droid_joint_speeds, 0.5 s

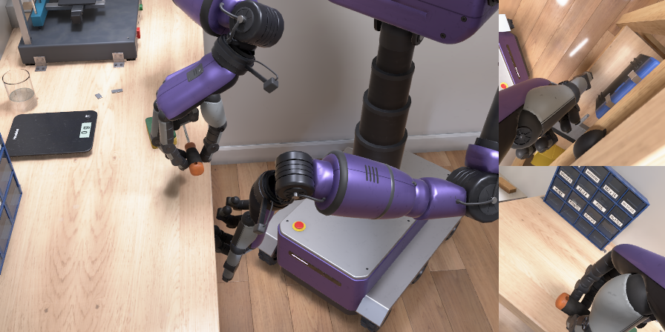R joints 102 16 -95 97 64 -104 117, 787 -85 982, 0 0 -100, 78 -63 0, 25, tips 26 54 218, 42 105 219, 11 106 219, -18 75 98, -39 73 89. L joints 40 11 -41 90 51 -79 168, 801 -76 754, 41 -86 -31, 31 -19 93, 0, tips 113 -168 139, 40 -118 172, 9 -122 181, -19 -80 134, -47 -77 116. Torso joints 415. Camera 1478 670 1886, -56 -48 -68, -64 76 0

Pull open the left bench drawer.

[0.00, 0.00, 0.00, 0.00, 0.00, 0.00, 0.00, 0.94, 0.000, 0.000, 0.000, 0.000, 0.000, 0.000, 0.000, 0.000, 0.000, 0.000, 0.000, 0.000, 0.000, 0.000, 0.000, 0.11, -0.14, -0.01, -0.24, -0.02, 0.04, -0.05, 1.00, 0.000, 0.000, 0.000, 0.000, 0.000, 0.000, 0.000, 0.000, 0.000, -0.001, 0.005, -0.024, 0.003, 0.008, -0.014, 0.000]
